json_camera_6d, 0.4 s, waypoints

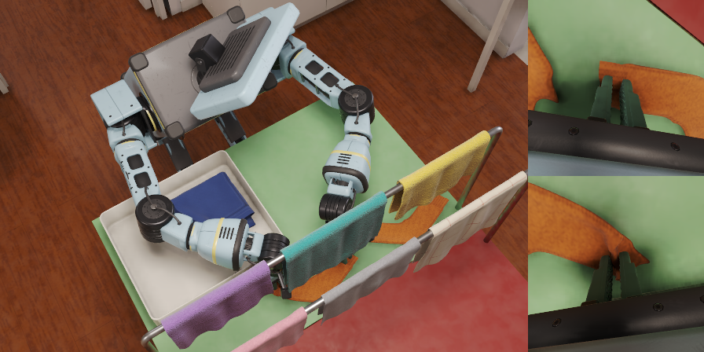R 36 294 1642, 6 53 85, -85 47 -24, 11. L 227 225 1668, 22 68 70, -66 63 -41, 11. Base. Camera 2372, -4 -49 -87
{"right": {"position": [0.036, 0.294, 1.642], "rotation": [0.523, 0.707, -0.476, -0.850, 0.470, -0.236], "gripper": 0.011}, "left": {"position": [0.227, 0.225, 1.668], "rotation": [0.722, 0.369, -0.585, -0.657, 0.630, -0.414], "gripper": 0.011}, "base": [0.000, 0.000, 0.000]}

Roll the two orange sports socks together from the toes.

{"right": {"position": [0.039, 0.294, 1.646], "rotation": [0.516, 0.710, -0.479, -0.854, 0.466, -0.230], "gripper": 0.001}, "left": {"position": [0.225, 0.229, 1.670], "rotation": [0.720, 0.370, -0.587, -0.660, 0.626, -0.415], "gripper": 0.002}, "base": [0.000, -0.001, 0.000]}
